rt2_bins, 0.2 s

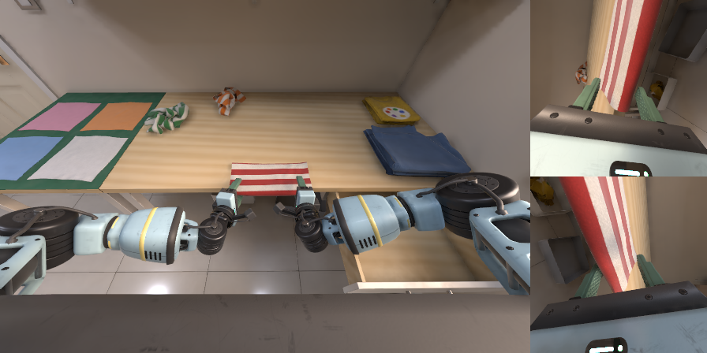R 552 -120 785, 94 0 -34, 34 0 94, 62. L 541 93 786, 92 -21 -34, -35 0 -94, 63. Base. Head 0 52. Camera 189 0 1305, 62 0 -78, 0 -100 0

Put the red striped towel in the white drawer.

0 127 128 129 128 128 128 139 126 128 129 128 126 128 139 128 128 128 128 128
